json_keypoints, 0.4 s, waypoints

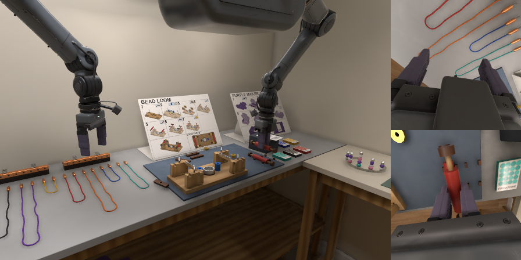R 226 -449 83, 0 0 -100, 0 -100 0, 21. L 390 239 160, 0 0 -100, 72 -70 0, 94. Base. Camera -459 417 457, 78 -56 -28, -57 -82 2
{"right": {"points": [226.2, -449.4, 203.0, 226.3, -428.9, 83.1, 226.2, -469.6, 83.0]}, "left": {"points": [389.3, 239.4, 279.6, 430.6, 199.6, 159.8, 348.8, 278.9, 159.4]}, "base": [0.0, 0.0, 0.000]}

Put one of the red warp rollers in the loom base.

{"right": {"points": [230.8, -296.2, 239.0, 231.0, -278.6, 119.1, 230.8, -313.4, 119.0]}, "left": {"points": [389.3, 239.5, 279.7, 430.6, 199.8, 159.9, 348.8, 279.1, 159.6]}, "base": [-0.1, 0.0, 0.000]}
